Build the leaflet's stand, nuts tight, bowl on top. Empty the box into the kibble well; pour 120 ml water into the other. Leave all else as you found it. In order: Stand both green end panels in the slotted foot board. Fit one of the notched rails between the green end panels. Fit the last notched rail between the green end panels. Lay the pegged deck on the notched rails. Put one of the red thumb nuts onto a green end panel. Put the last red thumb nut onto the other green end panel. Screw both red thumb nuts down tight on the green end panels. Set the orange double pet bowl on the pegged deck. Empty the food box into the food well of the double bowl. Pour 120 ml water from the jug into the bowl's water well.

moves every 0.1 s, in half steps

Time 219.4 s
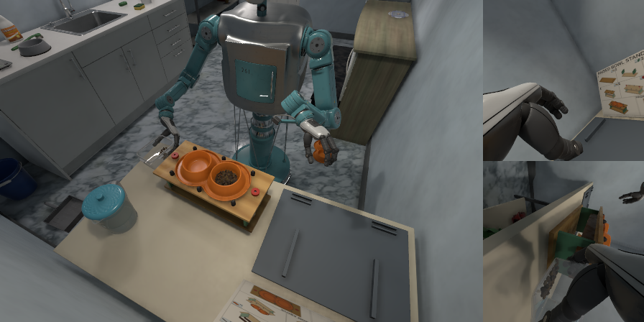C549 R408677419455552427586500448096t515489623i521603625m504597626e423656534 L559638361512577437449559563052t515487624i521420625m504420625e591659439

R521408492506492495500e475486474
R533412489510488495500
R543418484512486495500
R550422481513484493500
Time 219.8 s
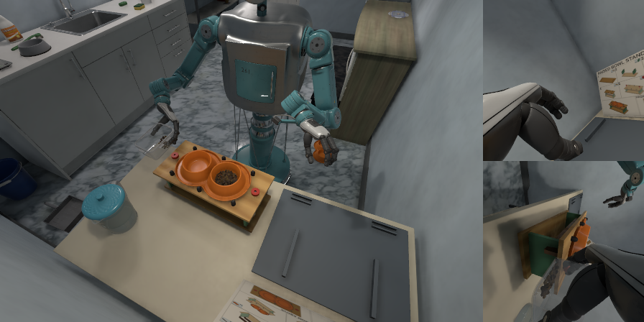C549 R414658417463558427589501455096t515489623i521603625m504597626e416652526 L559638361512577437449559563052t515487624i521420625m504420625e591659440

R554422481515482491500
R556426481515480491500
R558434478515480491500e484472419
R560444476515480491500e494474416
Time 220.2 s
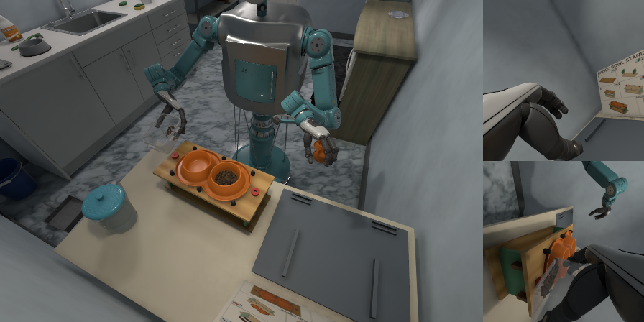C549 R427643413477568431595499468096t515489623i521603625m504597626e410646511 L559638361512577437449559562052t515487624i521420625m504420625e591659440

R560452476515480491500e501472420
R560460476515480491500
R560468476515480491500
R560476474517480490500
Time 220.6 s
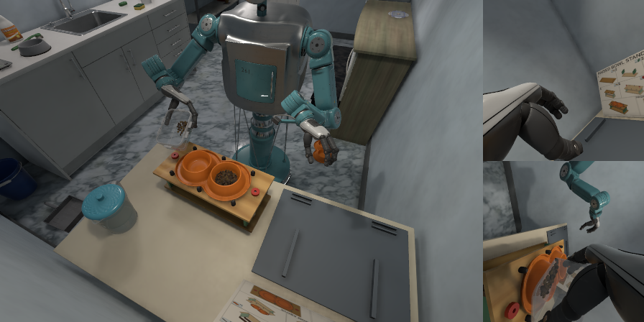C549 R441634408491577437598496482096t515489623i521603625m504597626e411640494 L559638361512577437449559562052t515487624i521420625m504420625e591659440

R562482474517480490500
R562484474515480491500
R560486474515480491500
R560488474515480491500t498517503m500487499
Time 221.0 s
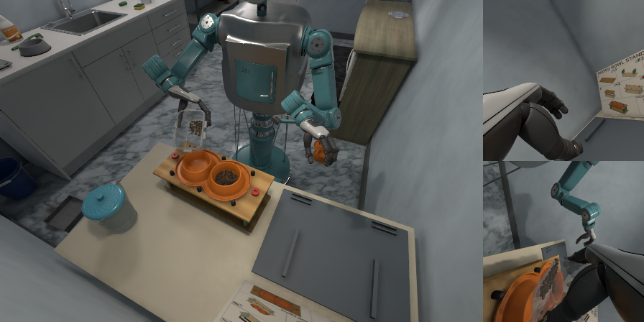C549 R454631403506584447599491496096t515489623i521603625m504597626e417634480 L559638361512577437449559563052t515487624i521420625m504420625e591659440

R562488474515480491500
R562488474515480491500
R562488474515480493500
R562488474515480493500e532456451
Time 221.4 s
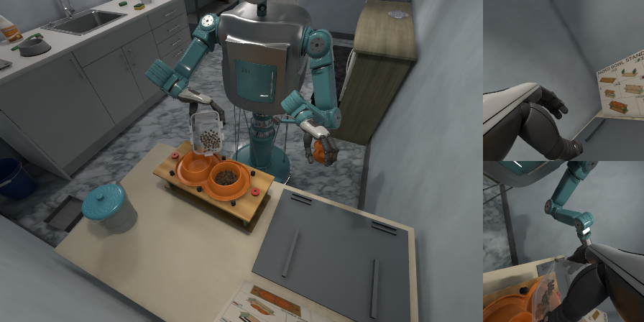C549 R468629398519589459598484509094t514490623i521602625m504596626e425628468 L559638361512577437449559563052t515487624i521420625m504420625e591659440

R562488474515482491500e522446456
R558488473515482491500t500515503m501487499e530446457
R558488473515482491500e548452453
R554490477513484493500
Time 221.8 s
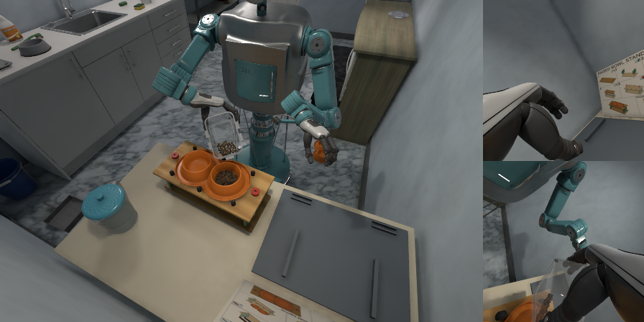C549 R482626392530592474595475521094t514490623i521602625m504596626e432617459 L559638361512577437449559563052t515487624i521420625m504420625e591659440

R543492482510486495500
R525494490506492497500
hold
R502500500
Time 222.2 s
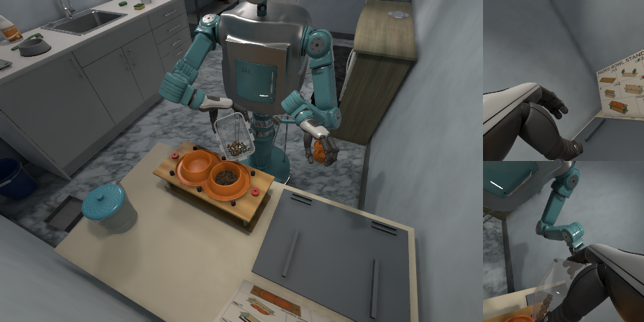C549 R488625390533592481592472526094t514490623i521602625m504596626e439612454 L559638361512577437449559563052t515487624i521420625m504420625e591659440

R500500500500500500500
hold
hold
hold
